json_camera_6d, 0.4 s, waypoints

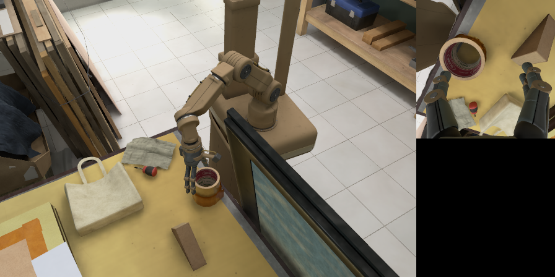R -31 121 1141, 12 77 63, -37 63 -69, 106, tips 0 -61 122, 10 60 123, -10 60 123. Camera 1066, -2 -68 -73
{"arm": {"position": [-0.031, 0.121, 1.141], "rotation": [0.919, 0.152, -0.363, -0.373, 0.625, -0.685], "gripper": 0.106, "thumb": [0.000, -0.061, 0.122], "index": [0.010, 0.060, 0.123], "middle": [-0.010, 0.060, 0.123]}}

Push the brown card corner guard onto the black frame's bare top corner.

{"arm": {"position": [-0.056, 0.147, 1.111], "rotation": [0.782, 0.176, -0.598, -0.594, 0.504, -0.627], "gripper": 0.106, "thumb": [0.000, -0.061, 0.122], "index": [0.010, 0.060, 0.123], "middle": [-0.010, 0.060, 0.123]}}
